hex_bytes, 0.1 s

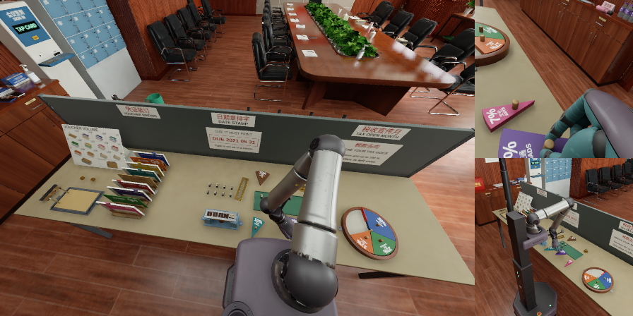R 290 864 229, 36 92 14, 59 -11 -80, 2, tips 15 32 124, 16 55 126, 6 45 63, -10 43 56, -22 41 51. Base. Head 8 51. Camera 1756, 0 78 63, 100 0 0

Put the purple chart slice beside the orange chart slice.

7FB7F47FD800800800FFC8008008008008008008008008008008008008008008007F67E5800800800
